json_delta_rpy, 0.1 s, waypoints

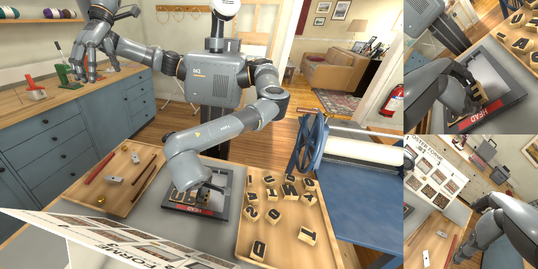R 508 -232 393, 0 0 -100, 100 0 0, 96, tips 17 -13 122, 29 106 123, 6 107 125, -18 107 121. L 576 103 60, 0 0 -100, 100 8 0, 45, tips 17 -16 123, 26 -77 125, 6 -77 125, -13 -42 57. Base. Camera 945 201 538, -80 -23 -55, -29 96 2

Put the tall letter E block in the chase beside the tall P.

{"right": {"position": {"x": -0.3, "y": -0.2, "z": 0.2}}, "left": {"position": {"x": 0.0, "y": -0.3, "z": -0.7}, "rotation": {"roll": 0.0, "pitch": -0.1, "yaw": 0.2}, "grip": 0.32, "thumb": {"thumb_x": 1.0, "thumb_y": -13.0, "thumb_z": -1.9}, "index": {"index_x": -0.9, "index_y": 7.2, "index_z": -0.9}, "middle": {"middle_x": 0.0, "middle_y": 7.2, "middle_z": -2.0}, "ring": {"ring_x": 0.3, "ring_y": 1.3, "ring_z": 1.4}}, "base": {"forward": 0.3, "left": 0.0, "turn_left": 0.0}}
